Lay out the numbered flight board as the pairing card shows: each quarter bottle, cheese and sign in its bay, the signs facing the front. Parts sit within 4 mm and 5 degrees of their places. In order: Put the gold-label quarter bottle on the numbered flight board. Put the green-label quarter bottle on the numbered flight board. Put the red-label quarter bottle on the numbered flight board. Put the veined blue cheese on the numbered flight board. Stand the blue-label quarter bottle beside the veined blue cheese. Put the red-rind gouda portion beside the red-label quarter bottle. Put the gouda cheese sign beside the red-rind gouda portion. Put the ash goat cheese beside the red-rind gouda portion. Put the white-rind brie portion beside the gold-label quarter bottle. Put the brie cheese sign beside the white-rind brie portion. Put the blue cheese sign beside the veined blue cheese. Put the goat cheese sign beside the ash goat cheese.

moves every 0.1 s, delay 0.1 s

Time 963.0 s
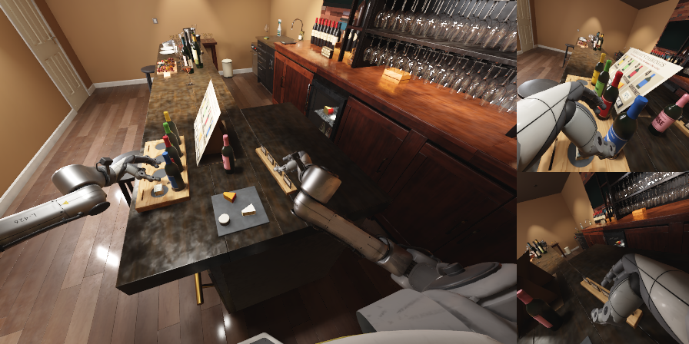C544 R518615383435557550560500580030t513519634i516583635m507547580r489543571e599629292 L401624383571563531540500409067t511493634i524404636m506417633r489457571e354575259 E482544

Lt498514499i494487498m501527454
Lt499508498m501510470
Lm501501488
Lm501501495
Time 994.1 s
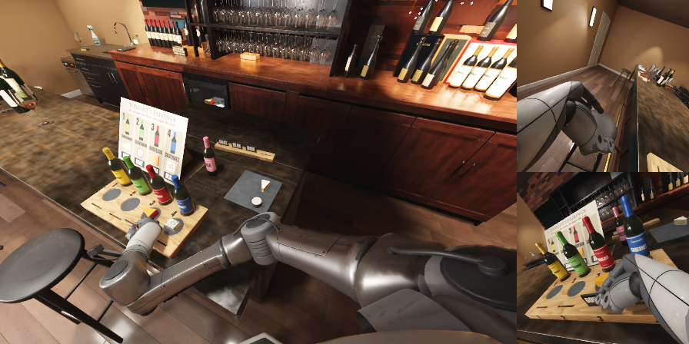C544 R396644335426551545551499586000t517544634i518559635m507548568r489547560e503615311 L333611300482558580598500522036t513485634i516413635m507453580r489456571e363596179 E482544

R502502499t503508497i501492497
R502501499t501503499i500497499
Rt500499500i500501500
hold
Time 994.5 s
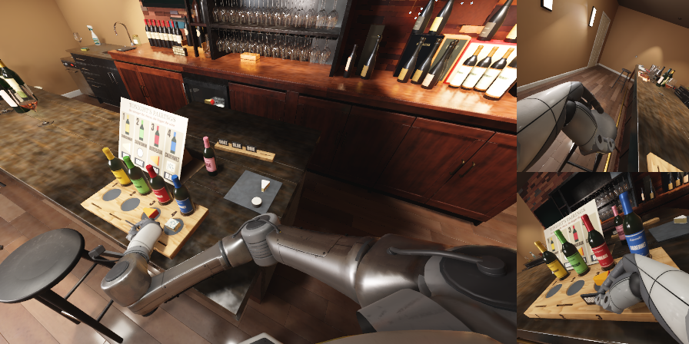C544 R396644335426551545551499586000t517542634i518560636m507548568r489547560e503615311 L333611300482558580598500522036t513485634i516413635m507453580r489456571e362596179 E482544

Rt500499500i500501500
Rt500499500i500501500
Rt500497500i500503500
Rt499495500i499505500m500499503r500499503
Ri499504500m500498505r500497506
Rm500499508r500498508
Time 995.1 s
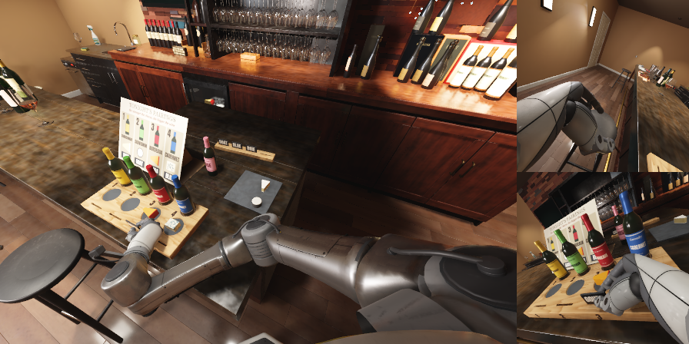C544 R396645335426551545551499586002t516538634i517564636m507548570r489546562e503615310 L333611300482558580598500522036t513485634i516413635m507453580r489456571e363596179 E482544

Rm500500505r500498507
Rm500501504r500500505
Rm500500502r500500503
Rm500500502
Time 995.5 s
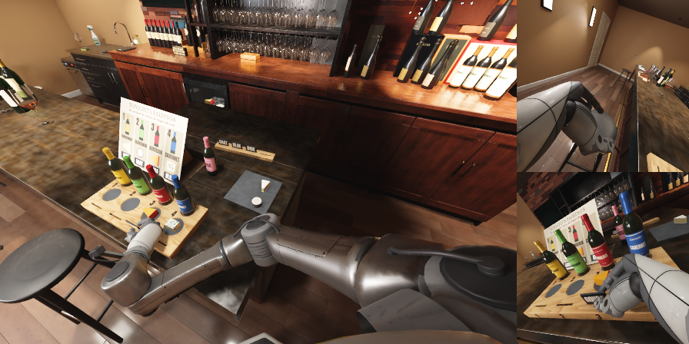C544 R396645335426551545551499586004t516536634i517565636m507547577r489544570e503615310 L333611300482558580598500522036t513485634i516413635m507453580r489456571e363596179 E482544

Rm500500502
Rm500500502
Rm500500502
hold
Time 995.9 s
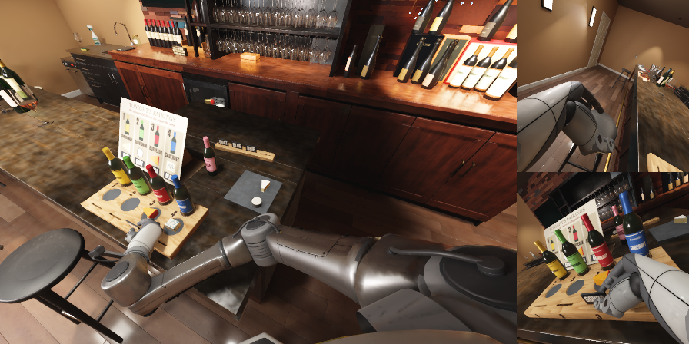C544 R396645335426551545551499586004t516536634i517565636m507547579r489544571e503615310 L333611300482558580598500522036t513485634i516413635m507453580r489456571e363596179 E482544

hold
hold
hold
hold
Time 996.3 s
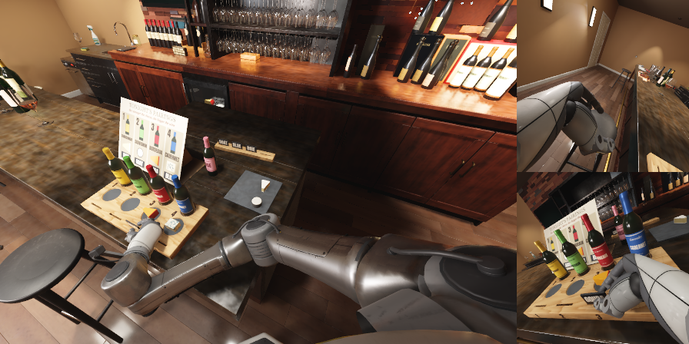C544 R396645335426551545551499586004t516536634i517565636m507547580r489544571e503615311 L333611300482558580598500522036t513485634i516413635m507453580r489456571e363596179 E482544

hold
hold
hold
R505492499 Lt500499500i500502500
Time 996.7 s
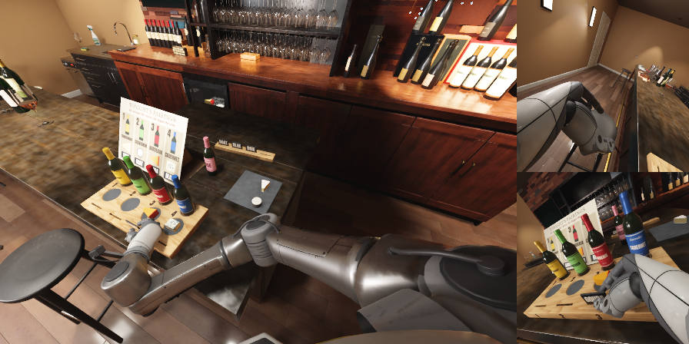C544 R396644335426551545551499586004t516536634i517565636m507547580r489544571e503615310 L333611300482558580598500522036t513485634i516413635m507453580r489456571e363596179 E482544

R509484497e504496508 L505498500
R517475493e508492516 L522498507500502500500
R526471490e513494518 L541498515500503500500
R538473494e525506513 L551498519500505500500
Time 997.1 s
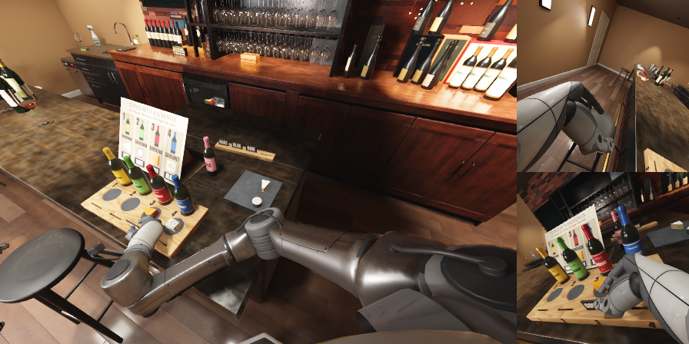C544 R402636333426551544551499586004t516536634i517565636m507547580r489544571e507614316 L341611303484558580598500520034t513484634i516415635m507453580r489456571e363599183 E482544

R548478500499501500500e537521502 L553498520500507500500
R553481504e544531490 L553499519500508500500
R553481504500502500500e543534482 L552499519501508500500
R553481504e541533477 L552499519501508500500
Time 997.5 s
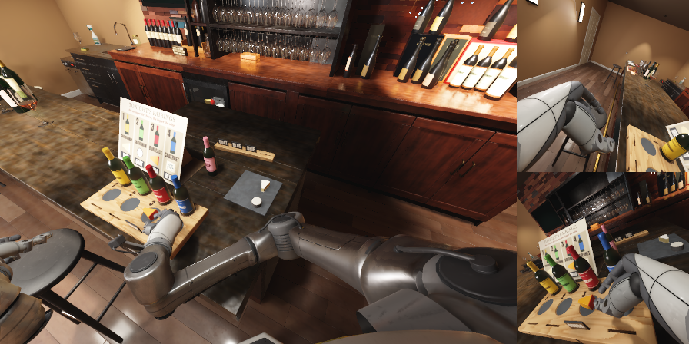C544 R424627334427552544552500586004t516536634i517565636m507547580r489544571e524624314 L364611312492557582600500509034t513484634i516415635m507453580r489456571e363607194 E482544

R553481504501502500500e539526481 L551499519500508500500
R553482505500502500500e538515492 L551499520500508500500
R553482506500502499500 L552499520500508500500
R553483507500502499500e537512490 L552499520500509500500e514520538
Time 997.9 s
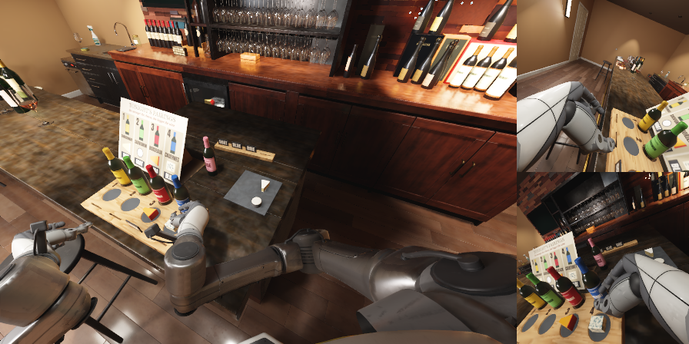C544 R442620336428553545553500585004t516536634i517565636m507547580r489544571e540631310 L383610319500557582600500500034t513484634i516415635m507453580r489456571e367616210 E482544

R553483508e536519474 L552499519500509500500e515518538
R553485510500502500500e535521467 L551499519500508499500e517517539
R553486512500502500500e534517469 L551499518500508499500e520516540
R553489516500503499500e535511477 L551499519501508500500e521514540
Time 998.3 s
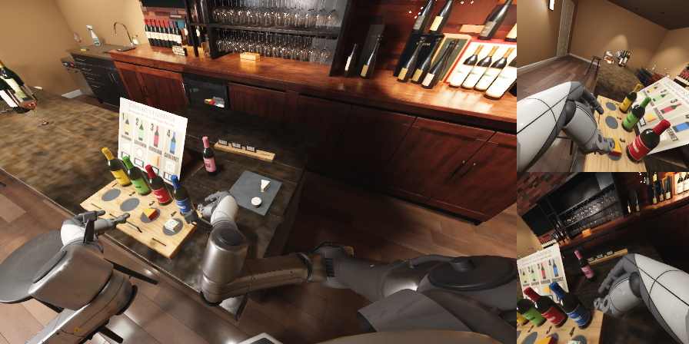C544 R463614340429554546554500584004t516536634i517565636m507547580r489544571e554639299 L403611327509557582599500489034t513484634i516415635m507453580r489456571e375624226 E482544

R552491520e539502490 L552500520500508500500e523513539
R550493524e544495499 L552499521500508500500e525511539
R549495527500502500500e547490503 L552499521500508499500e526509537
R547498530500503499500e547487503 L551499519500508500500e526507535
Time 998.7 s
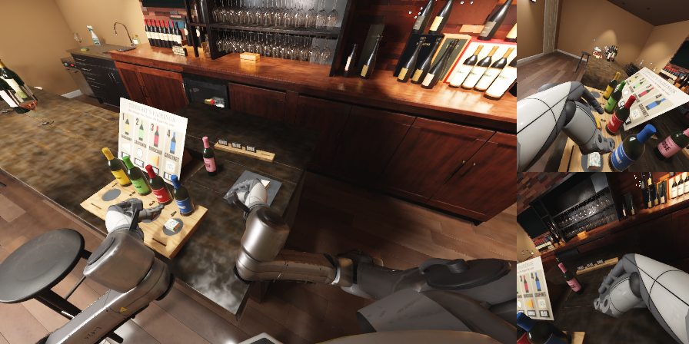C544 R483611349431555547556500583004t516536634i517565636m507547580r489544571e572638297 L424611336518556581598500478034t513484634i516415635m507453580r489456571e385629242 E482544

R544500532e546485502 L551499518500509500500e527505534
R541503534500502499500e544484501 L551499518501509499500e527504533
R539504536500502499500e541482500 L550499519501508499500e528502532
R537505538500502499500e537481500 L550499519500508500500e529500530
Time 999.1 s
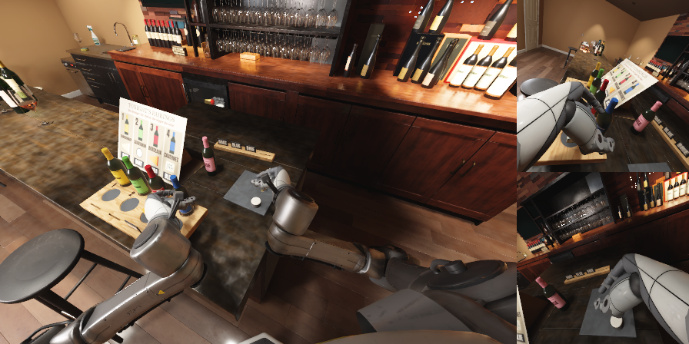C544 R500612364433556548558500581004t516536634i517565636m507547580r489544571e590631297 L445610344527556578594500467034t513484634i516415635m507453580r489456571e396631256 E482544

R537506539499502500500e534480499 L550499519500508500500e528498528
R537506539499502500500e531481500 L550502519500510499500e525498524
R535506535500502499500e526482500 L548506518501511499500e520498519
R522503522500502499500 L543517516501515499500e507498509
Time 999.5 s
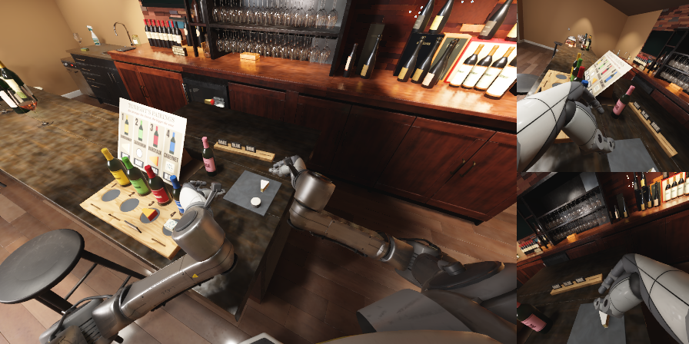C544 R515615380434557549560501580004t516536634i517565636m507547580r489544571e603623296 L466612352537556574589500455034t513484634i516415635m507453580r489456571e407630266 E482544

L535529515501519499500e493498499
R499499499 L523541511501522499500e477497488
L514548507501524499500e468495483
L508553505500525499500e465493482
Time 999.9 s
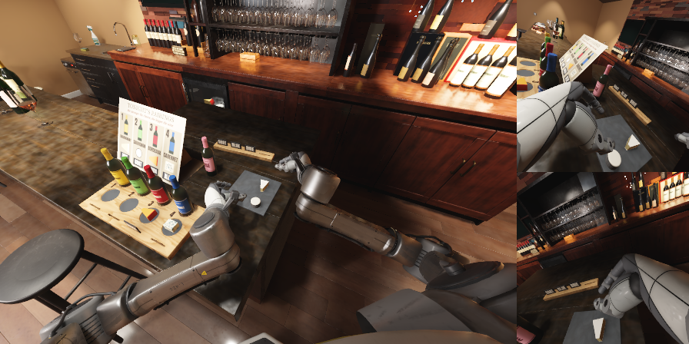C544 R517615382434557549560501580004t516536634i517565636m507547580r489544571e605622296 L480630358559555559570501429034t513484634i516415635m507453580r489456571e401629264 E482544

L506551504500524499500e470492486
R500499499 L502533502500516499500
L499513499
hold
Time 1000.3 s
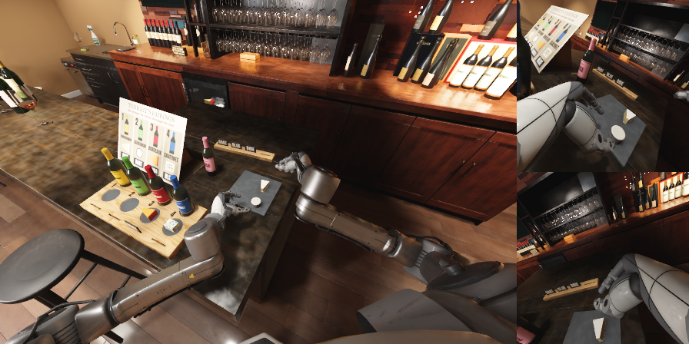C544 R517616382435557549561501580004t516536634i517565636m507547580r489544571e605622296 L482641358569555547556500417034t513484634i516415635m507453580r489456571e394627260 E482544

hold
hold
hold
R498499499 L498500499
R497499498 L497500499
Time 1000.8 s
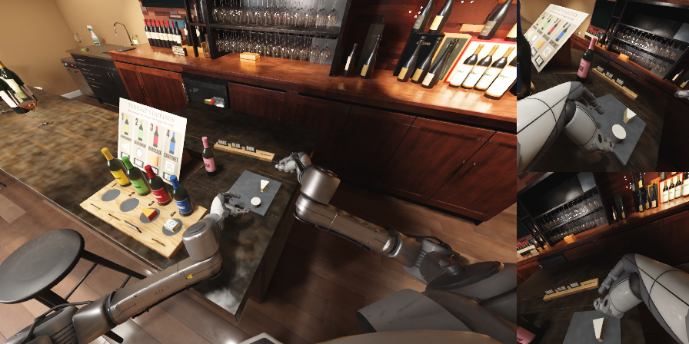C544 R517615382435557549561501580004t516536634i517565636m507547580r489544571e604622296 L482641358569554547556500417034t513484634i516415635m507453580r489456571e393627260 E482544

hold
L498499498
R499499499
hold
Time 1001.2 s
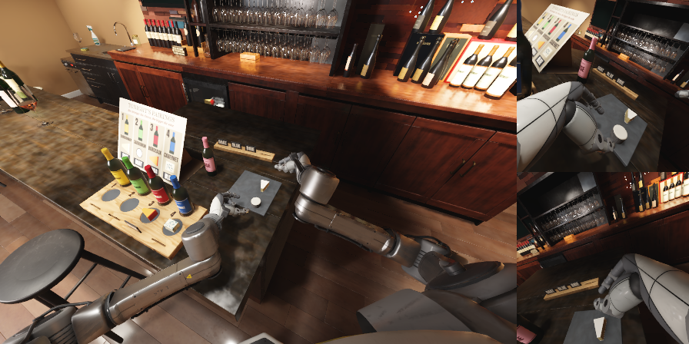C544 R517616382435557549561501580004t516536634i517565636m507547580r489544571e604622296 L481641358569555547556500417034t513484634i516415635m507453580r489456571e393627259 E482544

L501500500
L510508506
L520516513i500502500
L524519515500501500500t500497500i500503500e525507512
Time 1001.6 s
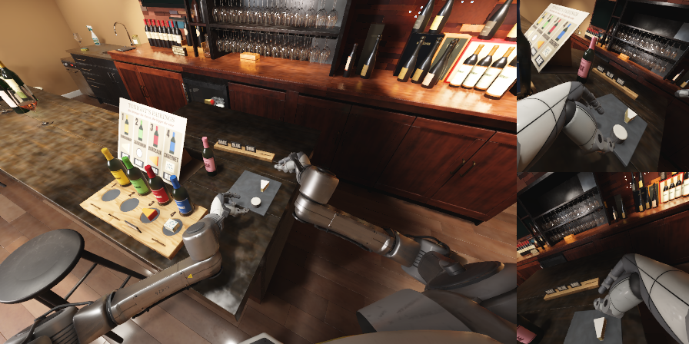C544 R517616382435557549561501580004t516536634i517565636m507547580r489544571e604622297 L484644360570554547556500417034t513484634i516415635m507453580r489456571e398629261 E482544

L521516513e522504512
L516512510t500499500i501503500r500500499e518503509
L511508506i500501500r500500501e514502506
L505504502t500499500r500500501
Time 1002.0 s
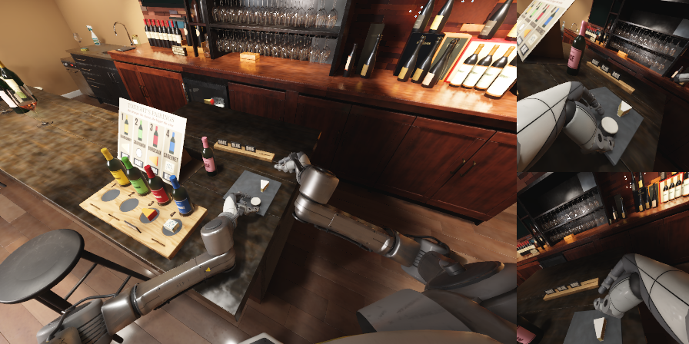C544 R517616382435557549561501580004t516536634i517565636m507547580r489544571e604622296 L492650366570555546555500417030t513482634i516419635m507453580r489456571e405630264 E482544

Li500499500
hold
Lt500498500i500502500
Lt501495500i500505500r500500499
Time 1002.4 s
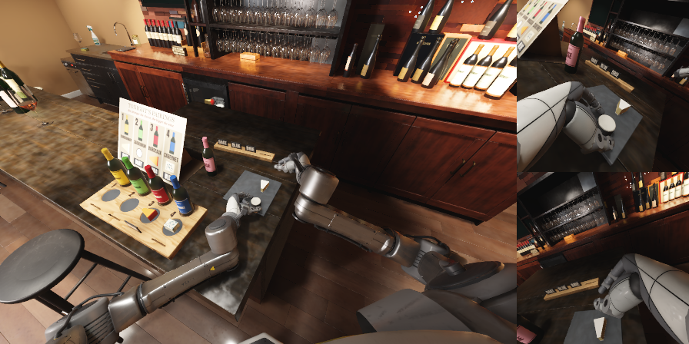C544 R517616382435557549561501580004t516536634i517565636m507547580r489544571e604622297 L493651366570555546555500417029t513481634i516418635m507453580r489456572e406631265 E482544

Lt501495500i500505500
Lt501495500i500505500
Lt500498500i500502500
Lt500498499i500503499m500500499r500500499
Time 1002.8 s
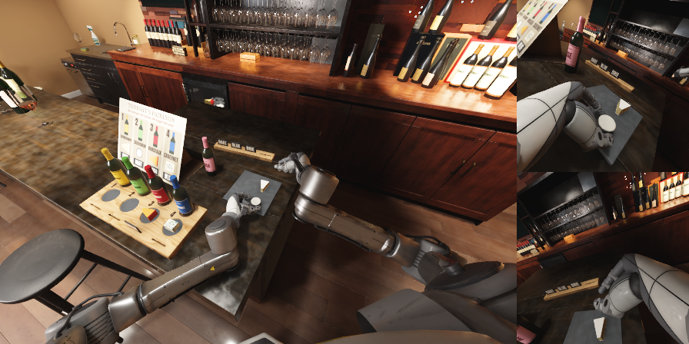C544 R517616382435557549561501580004t516536634i517565636m507547580r489544571e604622296 L493651366570555546555500417021t514475634i516424636m507453580r489456571e406631265 E482544

Lt501498500i500502500m500500501r500500501
Lt500497500i500503500m499500500r500500499
L499498498t500498500i500502500m500500499
L499493498t500497499i500503499m500500498r500500498
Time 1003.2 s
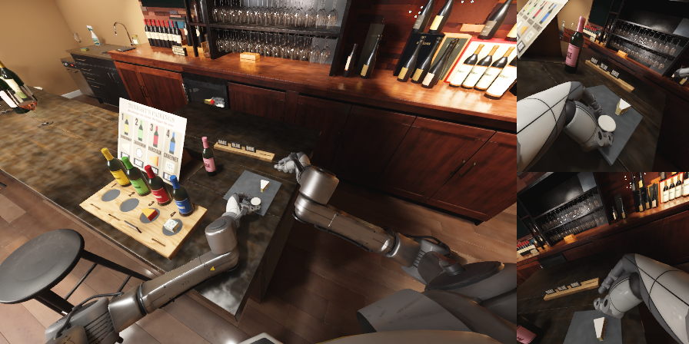C544 R517616382435557549561501580004t516536634i517565636m507547580r489544571e604622296 L493651366570555546555500417019t514474634i516425635m507453579r489456570e406631264 E482544

L499486499
L500474499m500500499e495492511
L500467499i500502500r500500499e493489514
L500475499e495491511
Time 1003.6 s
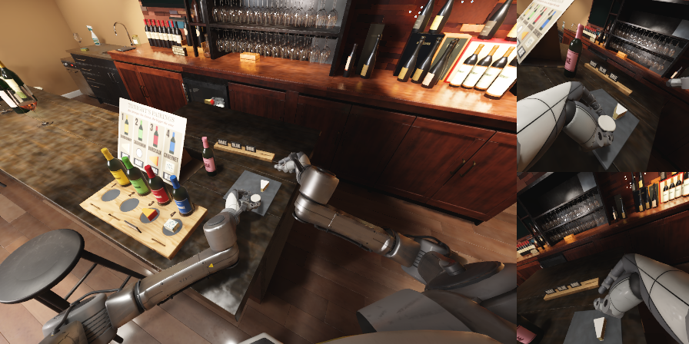C544 R517615382435557549561501580004t516536634i517565636m507547580r489544571e604622297 L493642366570555546555500417018t515473634i516426635m507453578r489456569e404628268 E482544

Lm500500499e499496505
hold
hold
hold
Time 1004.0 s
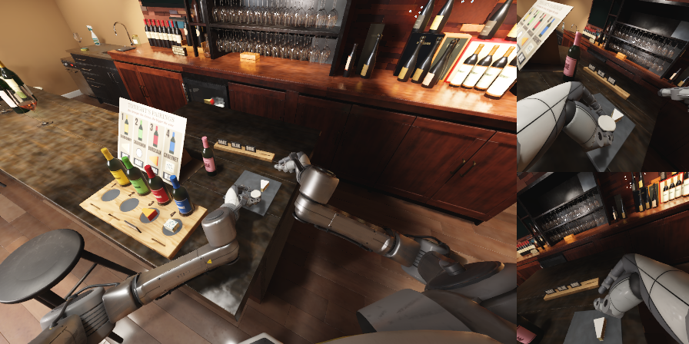C544 R517615382435557549561501580004t516536634i517565636m507547580r489544571e604622297 L493640366570555546555500417018t515473634i516426635m507453577r489456568e403627269 E482544

hold
hold
hold
L497476499
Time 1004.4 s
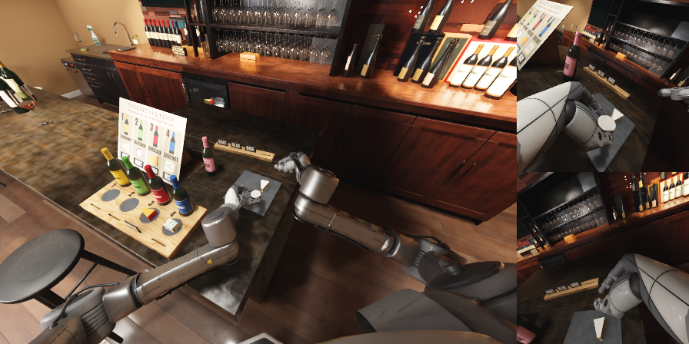C544 R517615382435557549561501580004t516536634i517565636m507547580r489544571e604622297 L493640366570555546555500417018t515473634i516426635m507453577r489456568e403627269 E482544

L495453499e490482518
L494441498e488475524
L494442498e489475524
L493442499e491474524
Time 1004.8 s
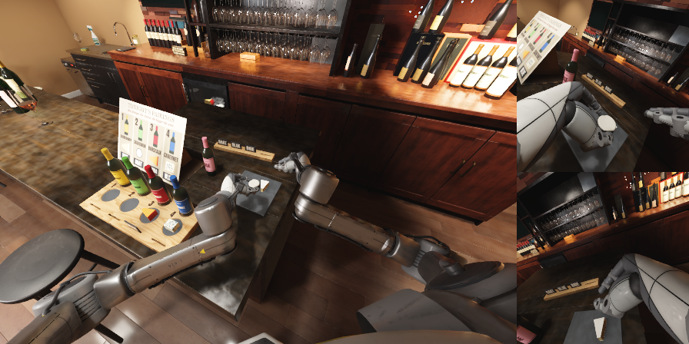C544 R517616382435557549561501580004t516536634i517565636m507547580r489544571e604622296 L491616366570554546555500417018t515473634i516426635m507453577r489456568e399619276 E482544

L492443498e492473523
L485445498500498500500e488472519
L476450497500497500500e484474513
L463461497500495500500e476479503
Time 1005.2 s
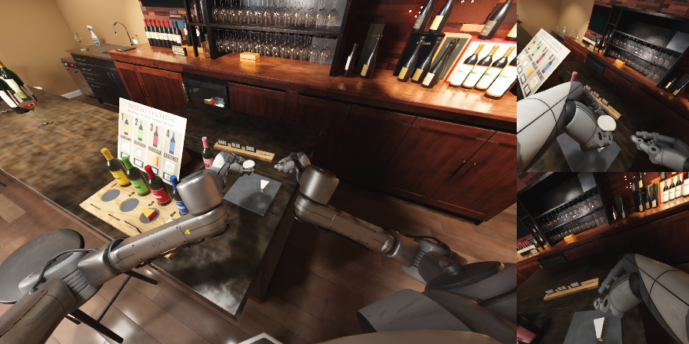C544 R517616382435557549561501580004t516536634i517565636m507547580r489544571e604622296 L485597366569555548557500418018t515473634i516426635m507453577r489456568e394608284 E482544

L452474496500494501500e470485492
L446487496500493501500e467490482
L444495496500493501500e467494476
L444499496500492500500e468495473
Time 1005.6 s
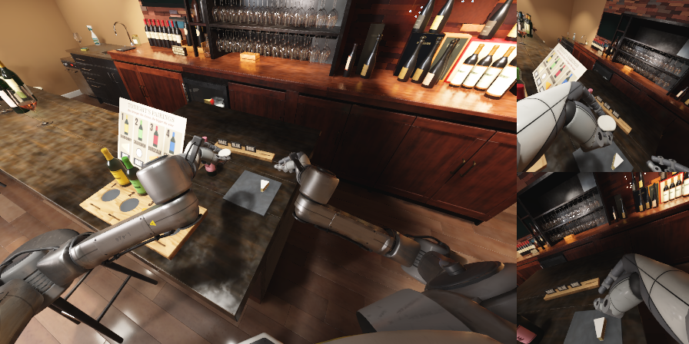C544 R517615382434557549560501580004t516536634i517565636m507547580r489544571e604622296 L465591365564555554564500423018t515473634i516426635m507453577r489456568e382603278 E482544

L443499496500492501500
L444499496499492501500
L444499497499492501500e473492471
L444500497500492500500e474490470
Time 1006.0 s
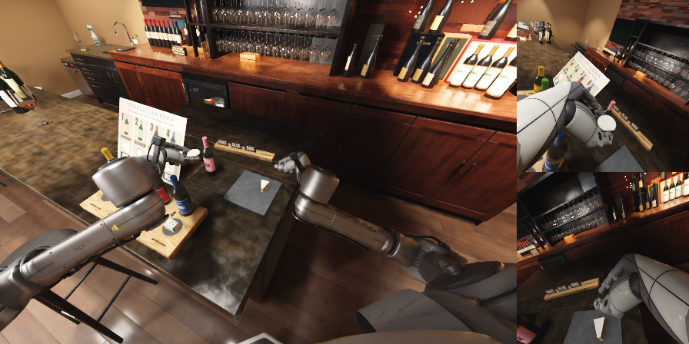C544 R517615382434557549560501580004t516536634i517565636m507547580r489544571e604622296 L441590365557556560572500431018t515473634i516426635m507453577r489456568e370601266 E482544

L443500496500492501500e475489470
L444499496500492501500e478490471
L444499496499492501500e480489472
L445499496499492500500e482488473
